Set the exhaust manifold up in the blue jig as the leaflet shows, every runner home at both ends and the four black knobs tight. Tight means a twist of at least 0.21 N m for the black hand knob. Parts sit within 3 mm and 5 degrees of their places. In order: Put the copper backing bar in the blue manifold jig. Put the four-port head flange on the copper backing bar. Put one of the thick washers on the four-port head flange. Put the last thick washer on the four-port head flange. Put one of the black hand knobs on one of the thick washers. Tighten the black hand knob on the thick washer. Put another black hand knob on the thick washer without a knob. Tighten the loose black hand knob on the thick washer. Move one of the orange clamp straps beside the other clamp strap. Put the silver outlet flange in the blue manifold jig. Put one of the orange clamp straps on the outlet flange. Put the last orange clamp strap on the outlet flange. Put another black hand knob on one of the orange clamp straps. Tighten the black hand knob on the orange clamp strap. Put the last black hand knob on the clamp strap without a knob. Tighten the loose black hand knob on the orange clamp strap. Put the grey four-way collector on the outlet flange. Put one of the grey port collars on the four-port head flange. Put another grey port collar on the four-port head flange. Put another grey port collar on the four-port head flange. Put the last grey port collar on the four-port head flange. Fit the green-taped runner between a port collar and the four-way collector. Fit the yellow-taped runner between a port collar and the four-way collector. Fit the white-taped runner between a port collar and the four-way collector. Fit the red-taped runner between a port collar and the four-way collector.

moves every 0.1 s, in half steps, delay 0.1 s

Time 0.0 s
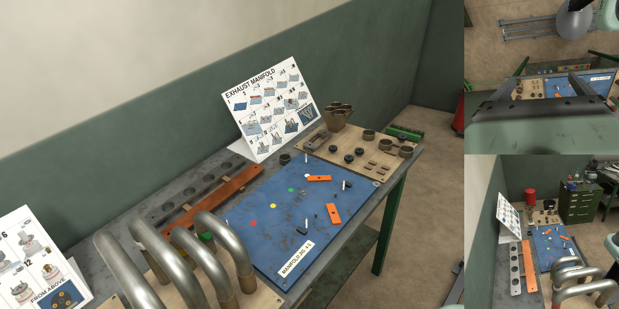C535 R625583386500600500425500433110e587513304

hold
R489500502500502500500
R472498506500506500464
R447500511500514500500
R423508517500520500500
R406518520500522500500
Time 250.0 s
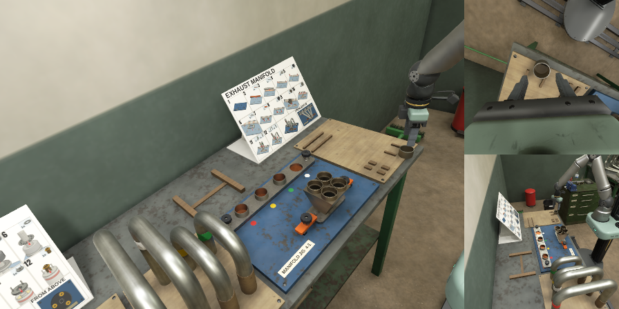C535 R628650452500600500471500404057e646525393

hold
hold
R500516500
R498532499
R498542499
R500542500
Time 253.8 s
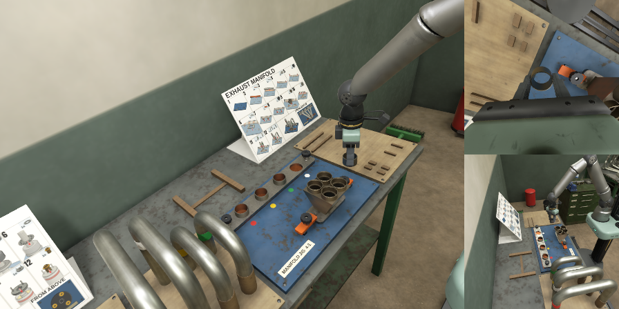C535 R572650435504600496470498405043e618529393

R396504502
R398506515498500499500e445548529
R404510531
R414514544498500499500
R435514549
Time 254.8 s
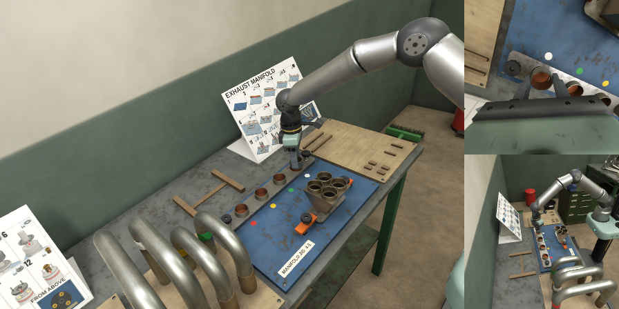C535 R533656447506600493470495405043e594552406

hold
hold
R501504503
R500508504498500499500
R497506505
R495504504502500501500
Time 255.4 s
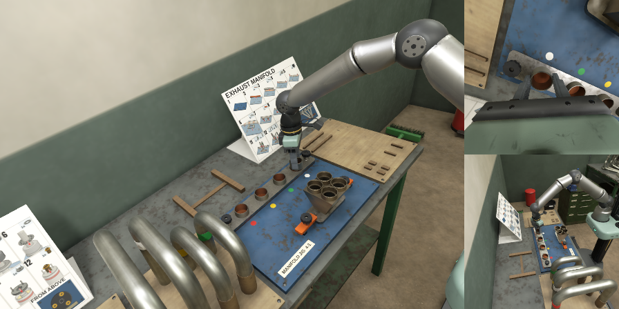C535 R533657447506600493470495405043e594553407

R497504501510500507500
R500508500514500511500
R500510500510500511500
R500514500
R500508500
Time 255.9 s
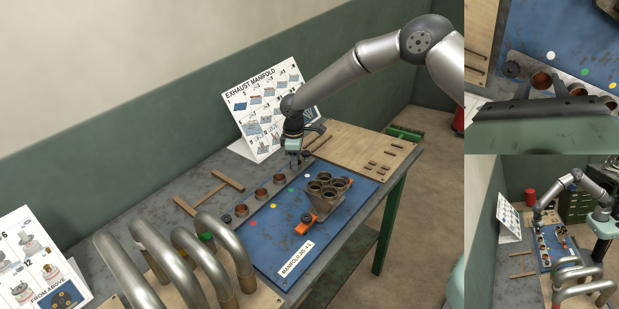C535 R533659447500600499470500404043e595551405

hold
hold
R500502500500500500514
R500502500500500500511
hold
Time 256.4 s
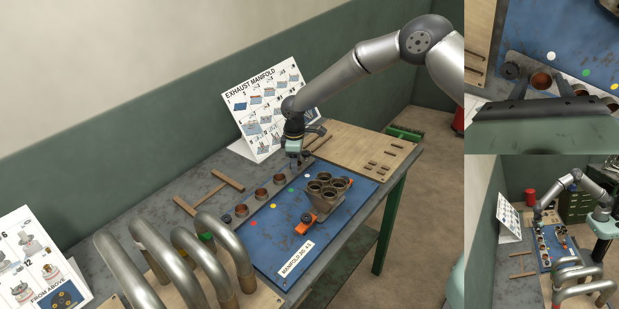C535 R533660447500600500470500404056e595551405

hold
R500492500
R500474500
R492462487500502500500
R477462466500506500500
R459462445500510500503
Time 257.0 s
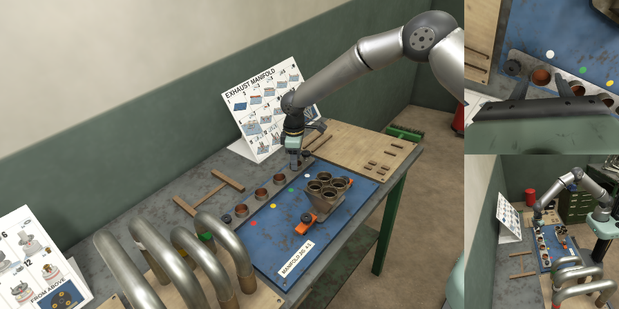C535 R532655447500600500470500405054e596548404

R449456431500512500500
R445454424500512500500
R443454422498514499500
R445452424498514499500
R445452424500514500500
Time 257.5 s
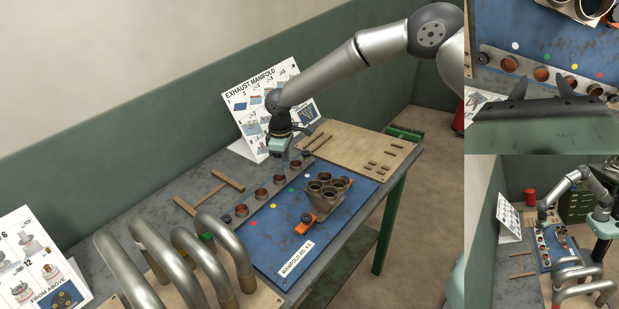C535 R518643428500600500459500409057e590543392

R443454422500514500500
R443454422500514500500
R443456422500514500500
R443456422500514500500
R443458422500514500500
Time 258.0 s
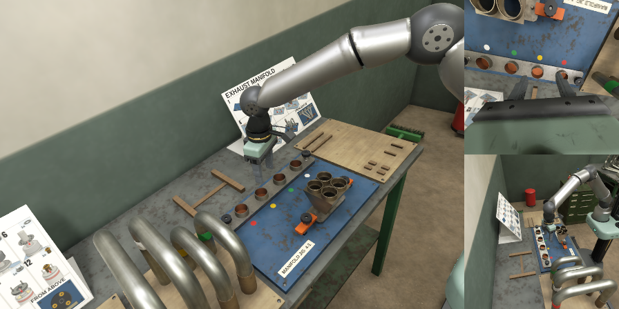C535 R503630407500600500447500415057e583540380

R443458422500514500500
R443460422500512500500
R441462421498512499500
R441466419497514501500
R439472418499514502500
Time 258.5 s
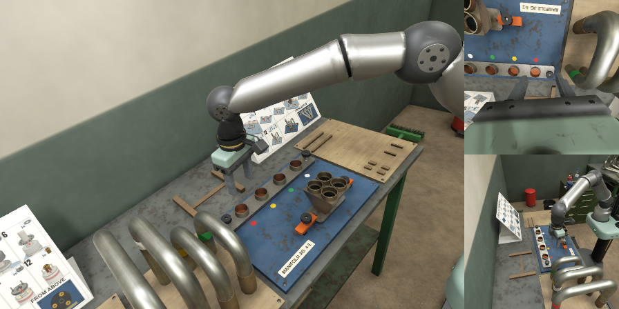C535 R487619385501600500436500423057e574545370

R441478419500514500500
R445488424500512500500
R455500440500510500500
R473512464
R486514484500502500500
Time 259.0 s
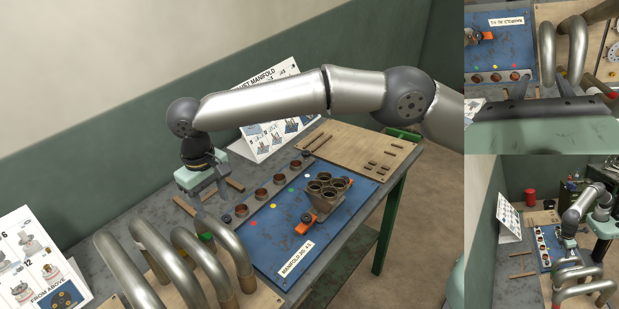C535 R471614364501600499427500431057e561557358

R496506495
hold
hold
hold
R497512501
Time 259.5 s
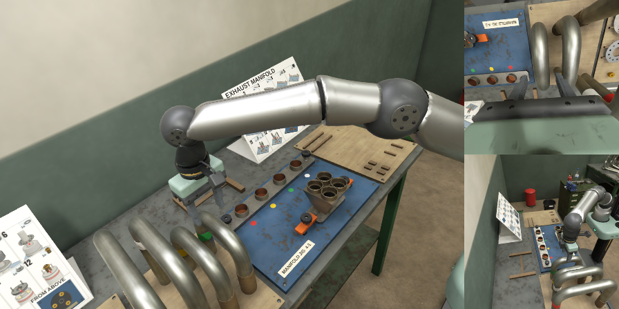C535 R470616362501600499427500432057e559560357

R497524501501500503500
R499534502
R499534502
R499538502
R500538500
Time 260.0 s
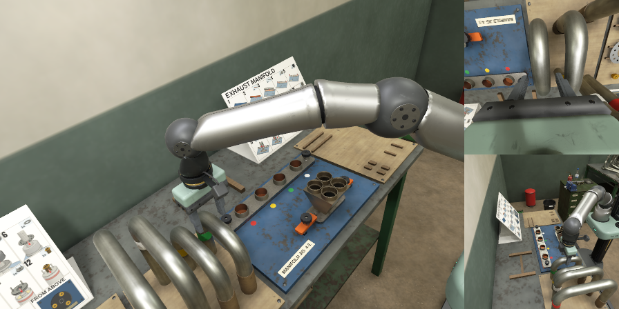C535 R469623362500600500427499432057e560560358

R500530500
R500524500e496506509
R500514500
hold
hold
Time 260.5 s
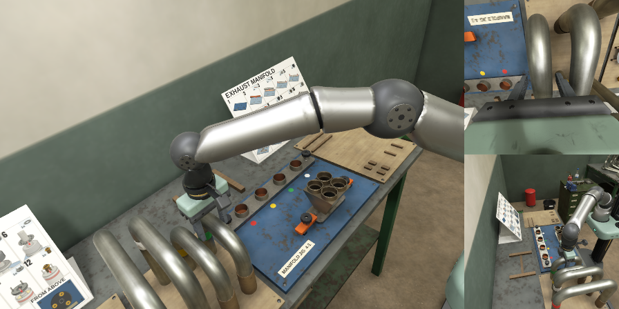C535 R469630362499600500427499432057e559561359

R500498500500500500460
R500498500500500500460
R500500500500500500460
R500500500500500500490
R500498500500500500490
R500484500500500500490
R500468500
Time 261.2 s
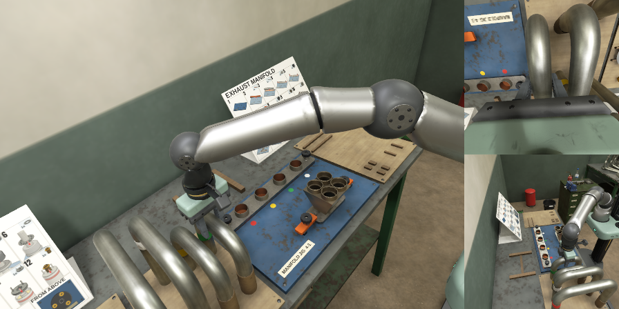C535 R469629362500600500427500432037e559561359

R500458500
R500458500
R500474500
hold
hold
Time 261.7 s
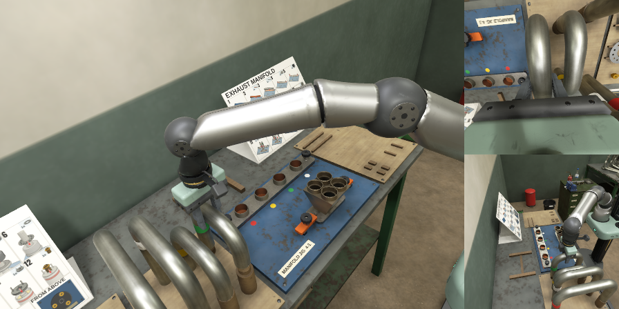C535 R469622362500600500427500432037e560560358

hold
R509484508
R519470519500498500500
R535456535500496500500
R549450549500496500500
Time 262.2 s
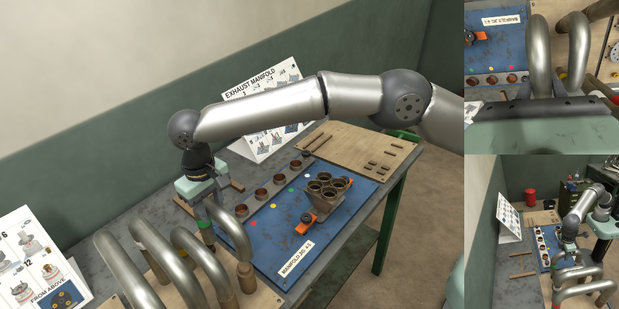C535 R472618365500600500428500431037e562557359

R561450564500496500500
R567458570500494500500
R569468573501494498500
R571474575501494498500
R571480575500494500500
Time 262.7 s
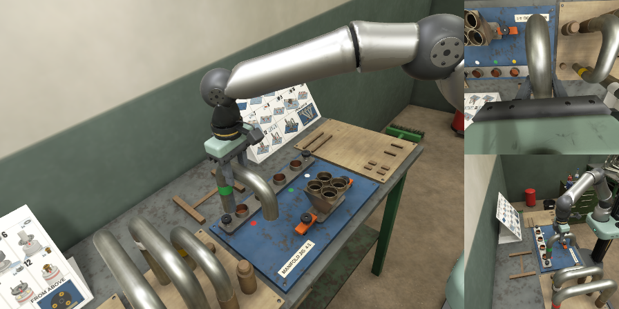C535 R489607383500600500431500427037e577541367

R573486576500494500500
R574494574
R574500574501496498500
R571508575500494500500
R571514575500494500500
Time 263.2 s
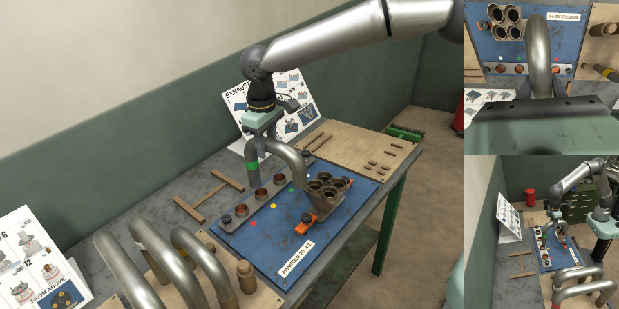C535 R510606404500600500435500424037e592531373

R569522573501494498500
R565530566501494498500
R552534553500496500500
R537530538500498500500
R520524520
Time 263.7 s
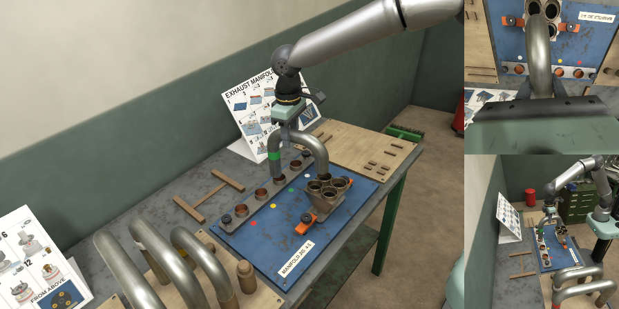C535 R527615421499600500439500421037e602528379

R507520507
R500510500
hold
hold
hold
R501498498500498500500
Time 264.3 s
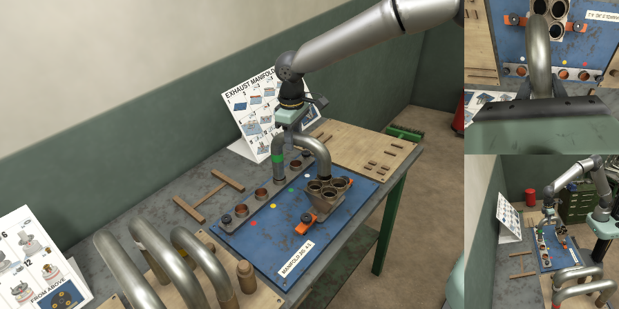C535 R528619423500600500439500420037e602528381

R501500498
R501504498
R503508499498500499500
R502510501
R500510500
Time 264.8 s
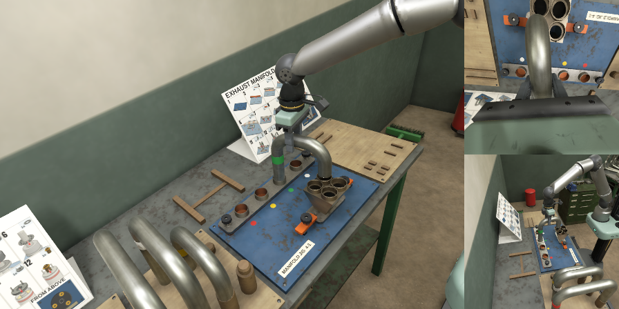C535 R528621423500600500440500420037e601528381

R500510500
R500510500
R500514500
R500516500
R500512500
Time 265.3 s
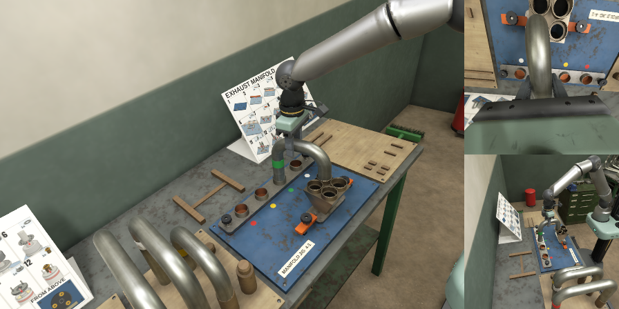C535 R528625423500600500440500420037e600530382

R500508500
R501504498
hold
hold
R500504500500500500515
hold
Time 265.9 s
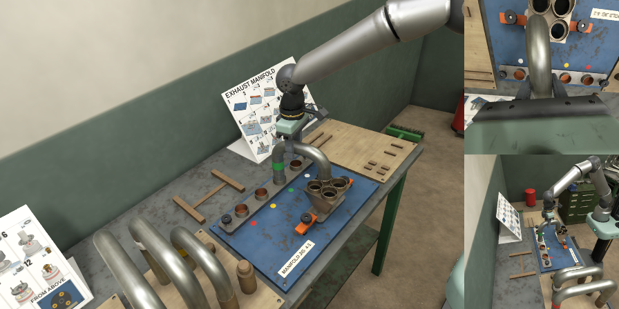C535 R528627423500600500440500420037e600530382

hold
hold
R501494498
R501482498
R500468500
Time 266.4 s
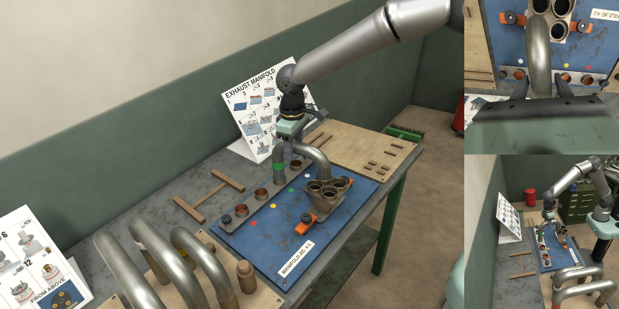C535 R528626423500600500440500420052e600530382

R499458502
R500454500
R500452500
R500458500
R500468500
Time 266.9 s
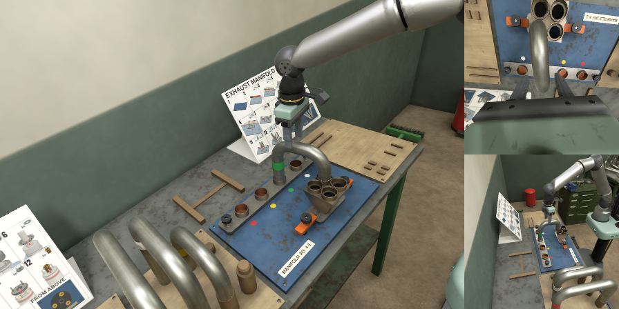C535 R528614423500600500440500420052e602528380

R500482500
R500492500
hold
R500500500
hold
B500503500
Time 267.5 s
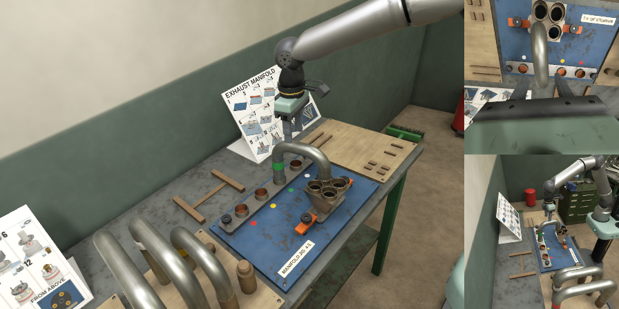C535 R528611423500600500440500420052e603527379

B500512500
B500524500
B500535500
B499545500
B499553500
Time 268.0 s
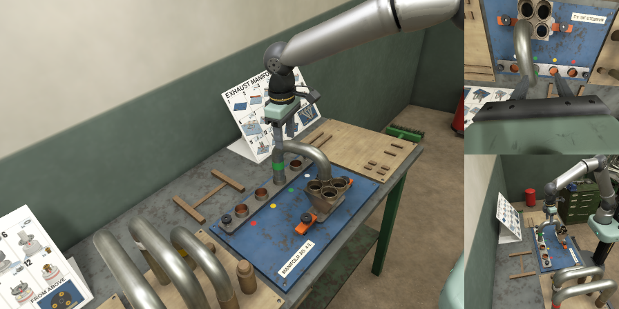C535 R520611415500600500440500420052e596527373

B500559501
B499562501
B499563500
B499561500
B499558500
